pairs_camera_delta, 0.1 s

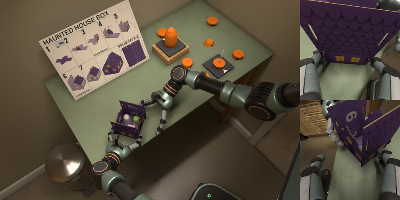R -11 86 976, -58 78 24, -62 -61 50, 126, tips 0 -72 146, 12 73 146, -12 71 146. L -89 140 967, 29 -46 84, 96 19 -22, 93, tips 0 51 147, 12 -59 147, -12 -59 147. Base. Camera 931, -4 -50 -86

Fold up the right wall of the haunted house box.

R: position x=-23 y=-37 z=-22 rotation rx=+2.2 ry=-2.3 rz=-0.3 grip=-3 thumb thumb_x=+0 thumb_y=-1 thumb_z=-1 index index_x=+0 index_y=-8 index_z=+3 middle middle_x=+0 middle_y=+0 middle_z=+0 | L: position x=+2 y=-1 z=+1 rotation rx=+0.0 ry=+0.4 rz=+0.1 grip=-15 thumb thumb_x=+0 thumb_y=-17 thumb_z=-1 index index_x=+0 index_y=+8 index_z=+1 middle middle_x=+0 middle_y=+22 middle_z=+1
